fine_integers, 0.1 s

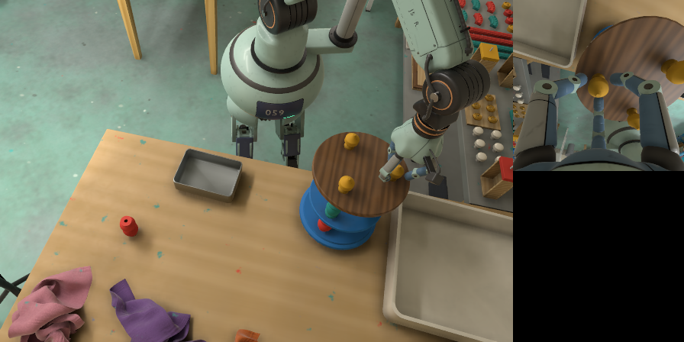R 444 171 281, 0 0 -100, -54 -84 0, 40, tips 0 -28 147, 24 14 146, -24 14 146. Base. Camera 828 -226 962, -51 12 -85, 13 99 6
44441,17104,28085,30139,-8805,-2,4006,0,-2786,14680,2443,1381,14629,-2424,1435,14633,0,0,0

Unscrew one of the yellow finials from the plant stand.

44409,17102,28092,29976,-9345,2,4001,0,-2819,14686,2489,1457,14619,-2470,1375,14616,-2,1,0
